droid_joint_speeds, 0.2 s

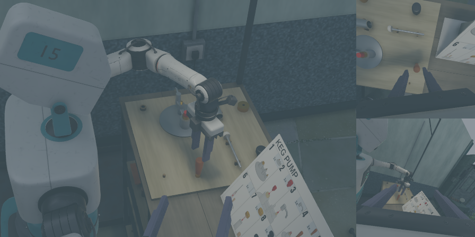R joints 14 66 54 109 -44 89 -35, 318 -333 1323, 49 86 -13, 85 -43 31, 128. L joints 91 25 -81 90 -90 100 83, 484 97 979, 0 1 -100, 31 -95 -1, 48. Torso joints 358. Base. Camera 72 -948 2212, 21 68 -70, 97 -25 6

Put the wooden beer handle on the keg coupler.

[0.00, -0.01, 0.00, -0.01, 0.00, 0.01, 0.00, 0.00, -0.03, -0.05, -0.03, -0.02, -0.03, -0.03, 0.00, 0.62, 0.000, 0.000, 0.000, 0.00]
